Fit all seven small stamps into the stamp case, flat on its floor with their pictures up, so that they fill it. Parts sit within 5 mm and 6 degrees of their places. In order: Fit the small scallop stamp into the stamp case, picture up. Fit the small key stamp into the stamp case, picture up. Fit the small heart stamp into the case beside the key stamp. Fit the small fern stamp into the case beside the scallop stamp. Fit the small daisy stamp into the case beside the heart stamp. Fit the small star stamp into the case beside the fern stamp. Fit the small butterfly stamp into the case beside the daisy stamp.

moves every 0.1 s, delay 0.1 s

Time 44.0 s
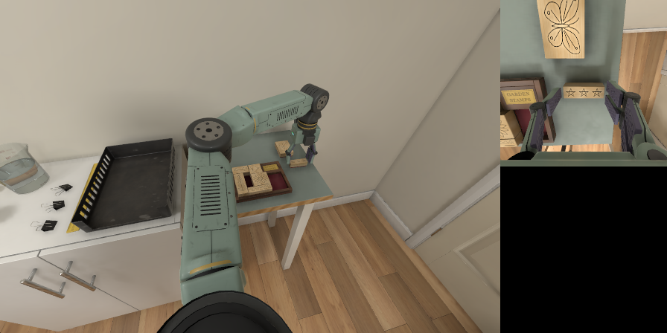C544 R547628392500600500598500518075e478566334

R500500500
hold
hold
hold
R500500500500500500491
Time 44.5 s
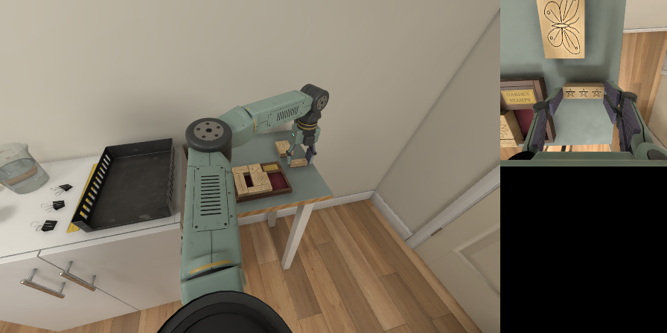C544 R547628392500600500598500518069e478566334

hold
hold
R500494500
R500488499
R499480499500501500500
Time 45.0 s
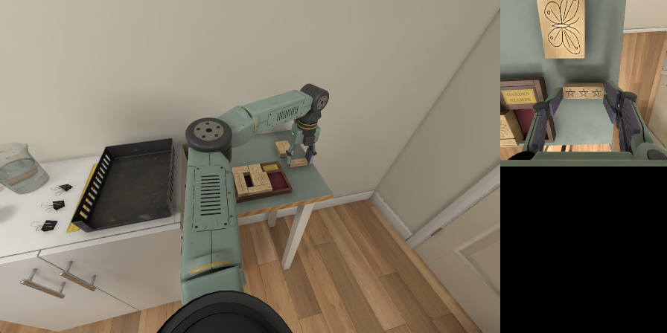C544 R547627392500600500598500518069e478566334

R497477498500504501500
R491479495500508501500
R485484492500513500500
R481491490500516500500
R480497489499518500500e477503494
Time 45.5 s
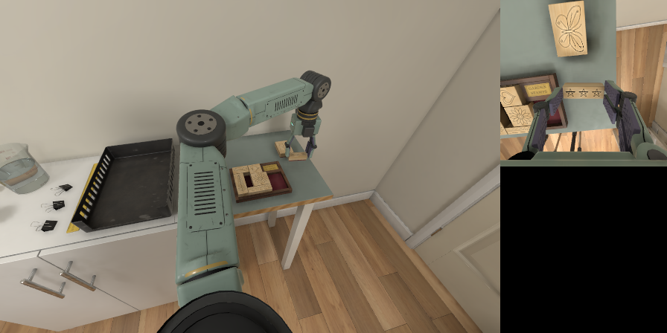C544 R544617390499600501600501506069e474561332

R479500489499519500500
R480500489499518500500
R479500489500519501500
R480500489500519501500
R479500489499519500500
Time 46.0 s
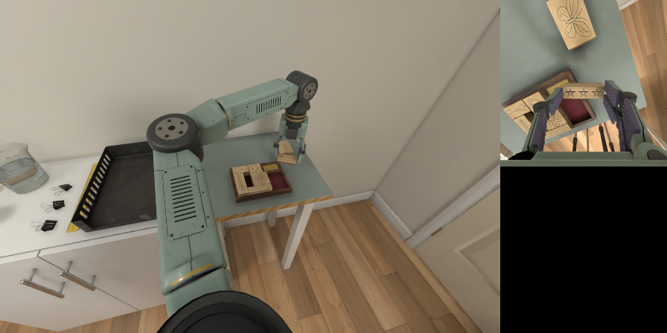C544 R533616384499600501596501472069e462561328

R479500489499518500500
R479500489499518501500
R479500489499518501500
R480500489499518500500
R479500489500519500500
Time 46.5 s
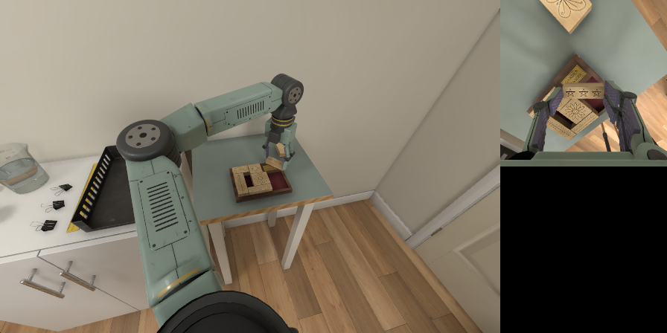C544 R522616378499600501581501441069e451562323

R479499489500519500500
R479499489499518500500
R480500490499518501500
R480500489500519501500
R480500489500518500500
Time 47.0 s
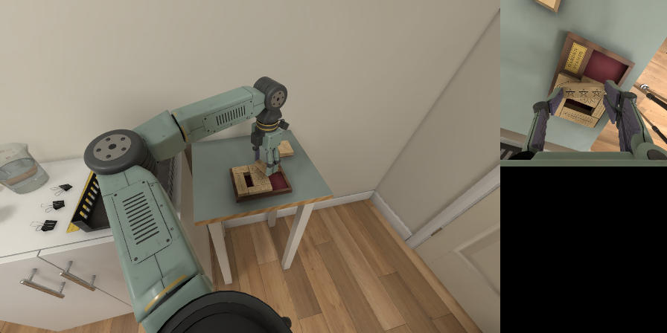C544 R511616373499600501556501417069e440563316

R479500489499518500500
R480500490499517501500
R483500491499515501500
R489500494500510500500
R494501497500505500500
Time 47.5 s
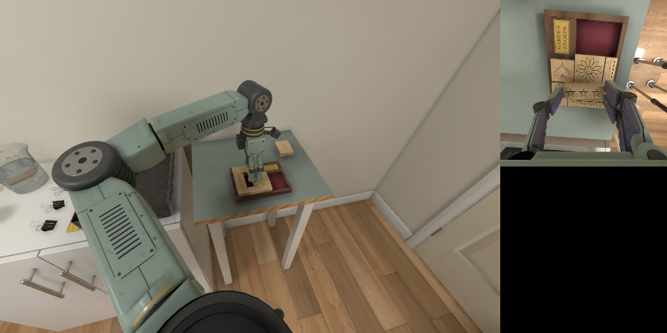C544 R500616367498600501527501404069e432564309

R498503499
R499504500
R500503501500500500500
R500502500
hold
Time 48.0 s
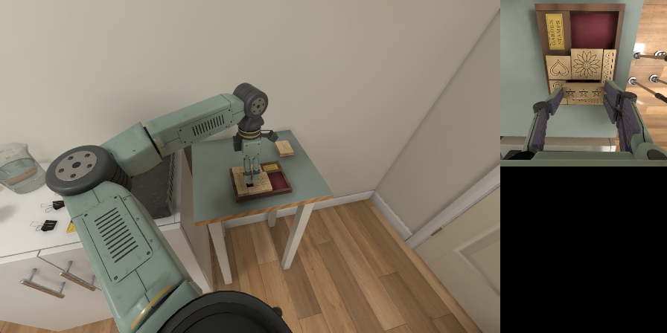C544 R499617366498600501522501403069e430565308

hold
hold
R499502500500500499500
R499504500
R499508500499500499500
R500511500
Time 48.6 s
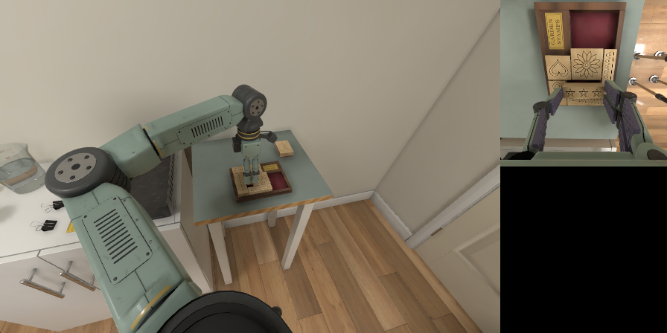C544 R498618366499600501522501403069e430566308

R500513500
R500513500
R500509500
R500506500500500500510
R500503500500500500506
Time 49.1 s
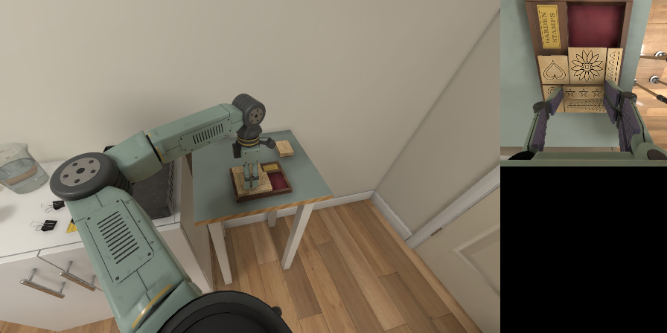C544 R498624366500600500522500403069e429569308

hold
hold
hold
hold
R500497500
R500494500
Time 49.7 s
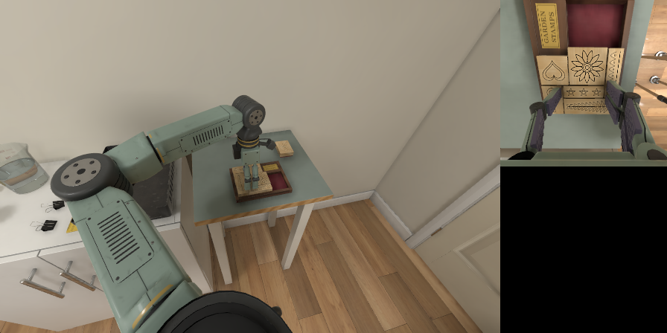C544 R498625366500600500522500403075e429569308

R502493503
R506493507500500500521
R513495517500501500500
R520498527
R526500534
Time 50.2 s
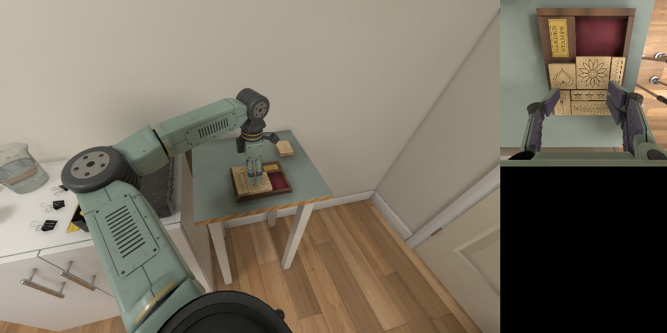C544 R502622371500600500522500402083e433568311

R529500537501501500500
R530500538
R530500539501501500500
R529500538501501500500
R530500538501501500500
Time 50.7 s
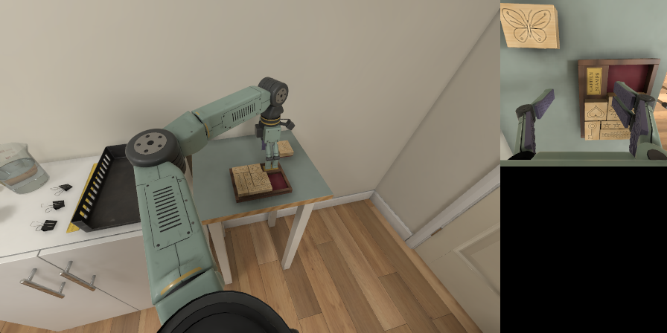C544 R517622391500600499520499402096e453567325

R531500538501501500500
R530500538501501500500
R527500536502501500500
R524501531502501500500
R517504522
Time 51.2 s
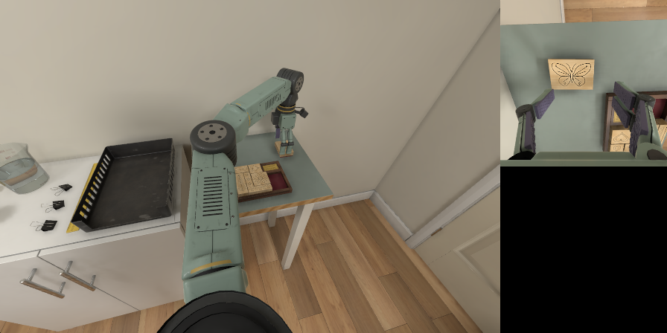C544 R532622410500600499519499402096e480568334

R509508512
R503510506
R501510502
hold
R499502500
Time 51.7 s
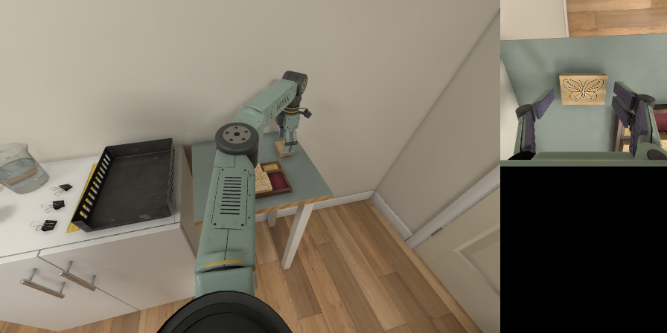C544 R536626415500600500518500402096e492570336

hold
hold
R500504501
R499507501500501501500
R500509500
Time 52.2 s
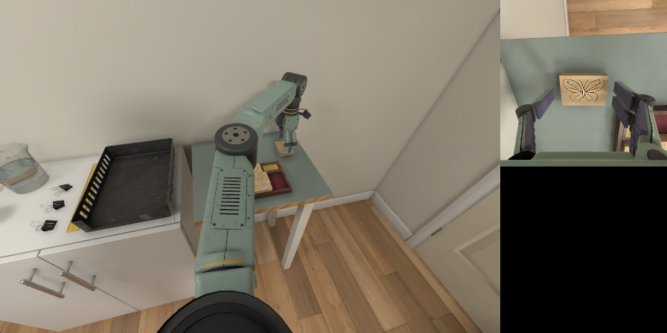C544 R536627415500600500518500402096e492571336

R500508500500500500491
R500506500
R500504500
hold
hold
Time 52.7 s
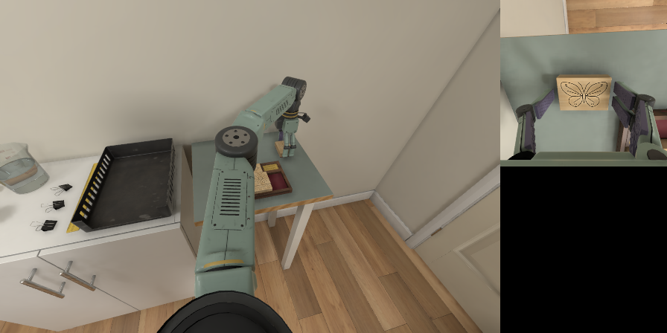C544 R536630415499600500518500402096e492573336

hold
R500500500500500500483
hold
hold
hold
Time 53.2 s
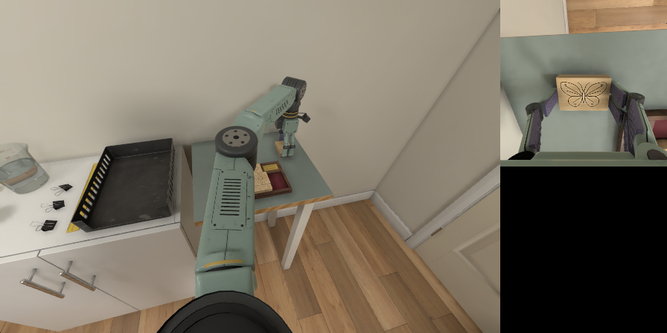C544 R536630415499600500518500402081e492573336

hold
hold
R500500500500500500490
hold
hold
hold
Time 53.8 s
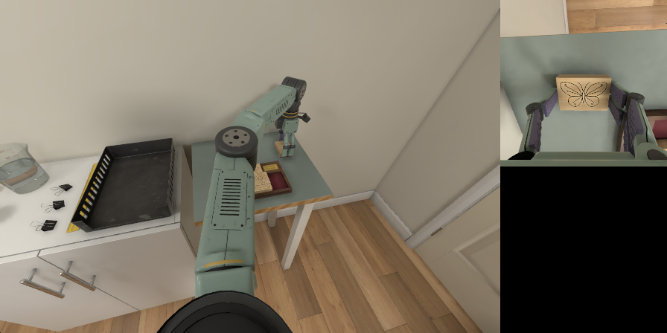C544 R536630415499600500518500402081e492573336

hold
R500494500
R500488500
R499481496
R497477490
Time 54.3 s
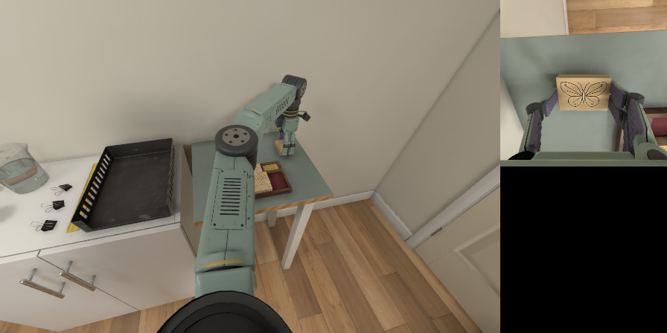C544 R536628415499600500518500402081e492571336

R493478476
R490483461499499500500
R487491451499498500500e444498489
R486497447e447501486
R486500445498498499500
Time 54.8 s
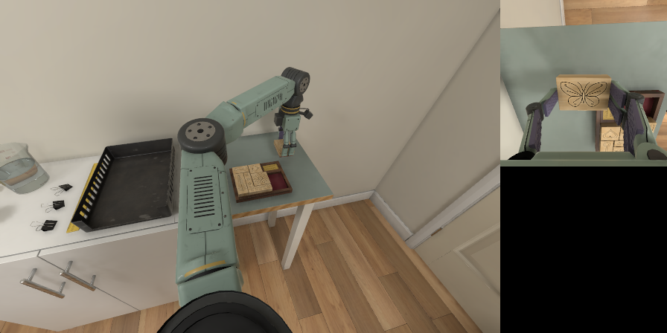C544 R532619400499600502519502402081e472567332

R486500444
R486499448498498500500
R488500454
R492501469
R496502483
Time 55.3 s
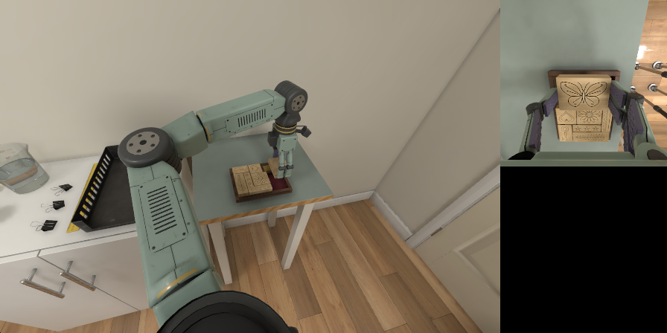C544 R525619372499600501522501402081e449566323

R499503494
R500504498
R500503500
R500502500
hold
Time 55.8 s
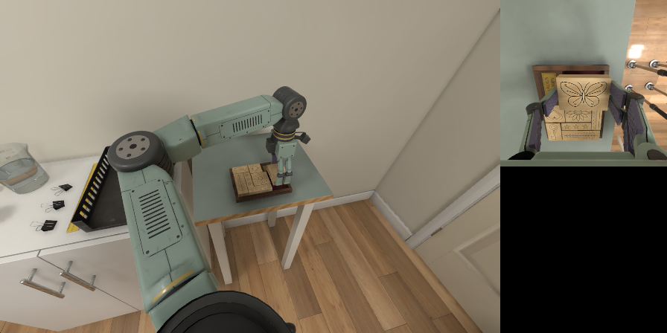C544 R524620368499600500522500402081e447566321

hold
hold
R500501500501499499500
R501504500
R500508501
R500512501
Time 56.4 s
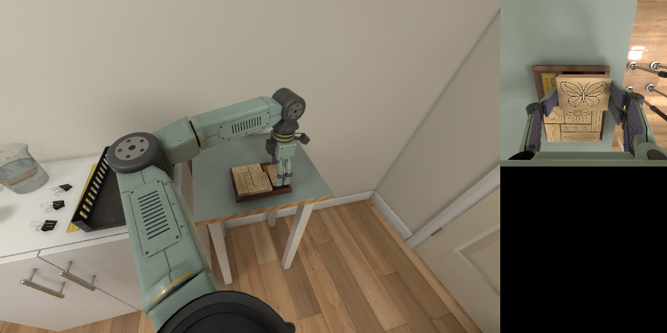C544 R524621368500600501523500403081e446567321

R500514500
R500513499
R500510500
R500506500500500500510
R500503500500500500506
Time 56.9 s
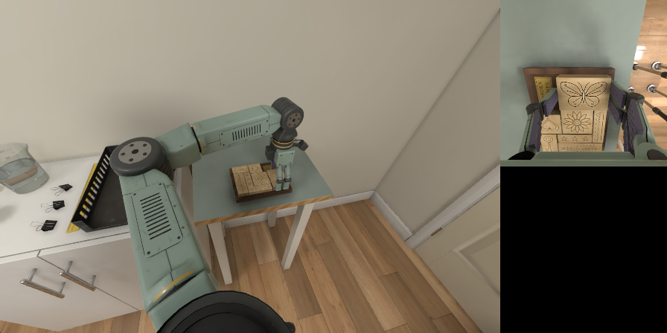C544 R524628368500600500523500403081e446570321

hold
R500500500
hold
hold
R500494500
R500488500
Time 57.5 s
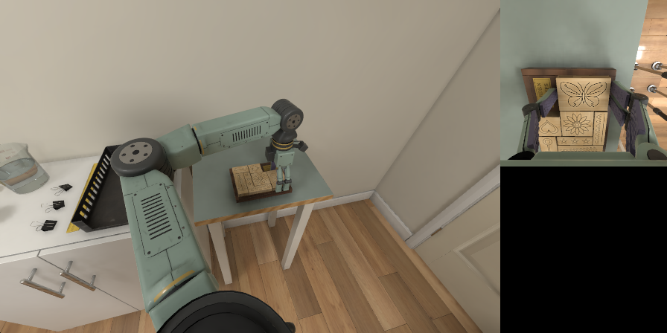C544 R524628368500600500523500403087e446571322

R500479500
R500471500501500500533
R500464500504500499500
R500460501508500498500
R500460501513500497500
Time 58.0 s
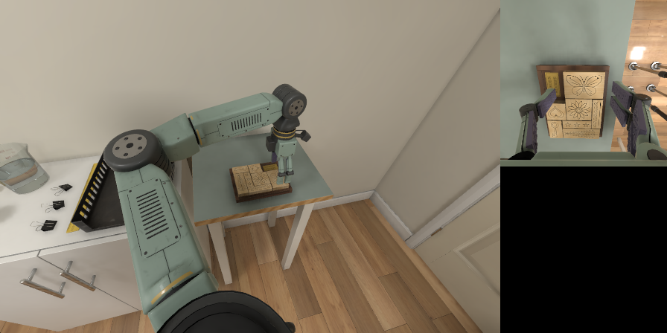C544 R524616368501600503523503403094e446564320

R501464501516500496500e485486486
R501468501518500496500e483491485
R500474502519500495500
R500484502519500495500
R500492502519500496500
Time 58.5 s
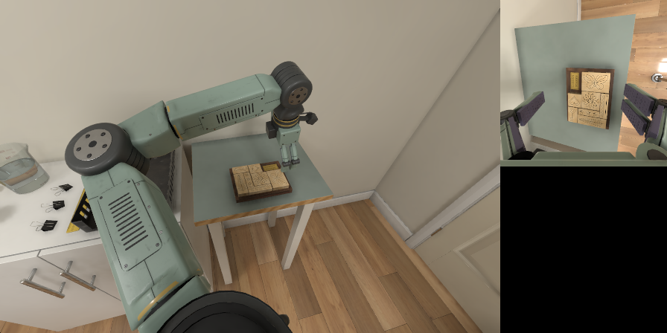C544 R524598368508594532524530407120e438557313

R501497502518500496500
R500499502518500495500
R500500501518500495500
R500500500515500496500
R501500500510501498500
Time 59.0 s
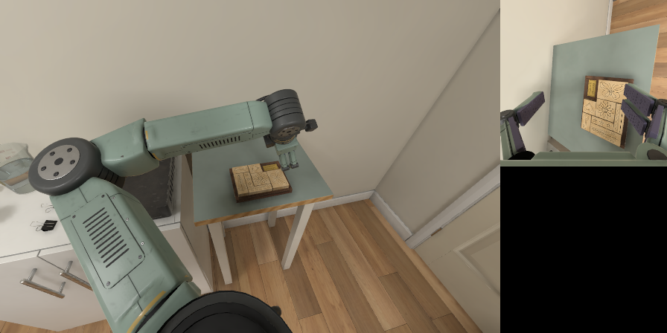C544 R524595369514577562528557423120e429560306

R500499500506501499500
hold
R500500500
hold
hold
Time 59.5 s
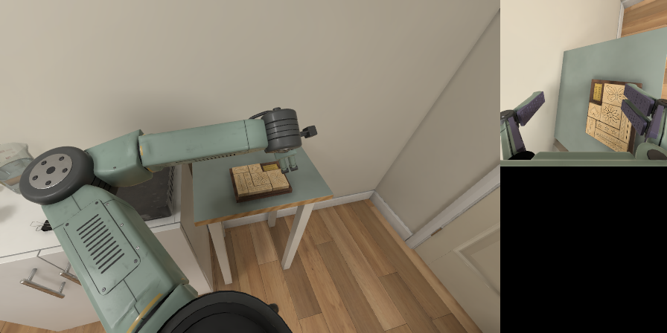C544 R524595369517570570528564429120e427562304

hold
hold
hold
hold
hold
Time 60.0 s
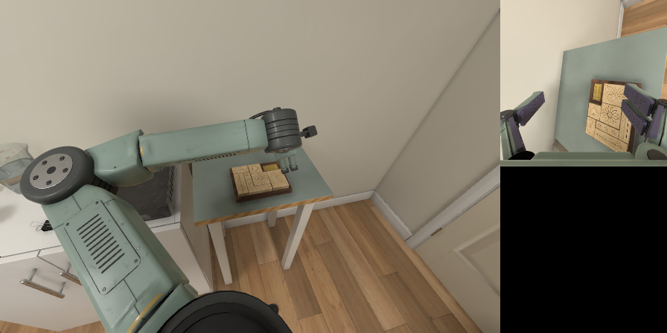C544 R524595369517570570528564429120e427562304

hold
hold
hold
hold
hold
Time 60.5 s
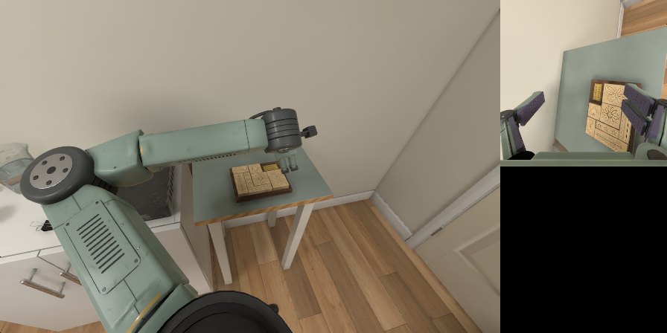C544 R524595369517570570528564429120e427562304

done
